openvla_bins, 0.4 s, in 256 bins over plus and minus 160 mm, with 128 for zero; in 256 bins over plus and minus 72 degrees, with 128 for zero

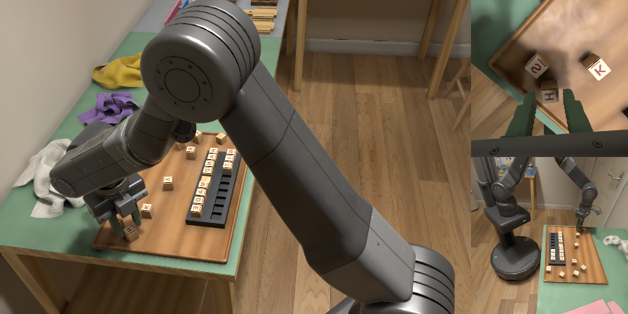R -229 145 882, 5 72 69, 75 -48 44, 32. Base. Camera 1552, -5 -72 -69

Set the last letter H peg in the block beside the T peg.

129 137 137 128 128 128 0 128 128 128
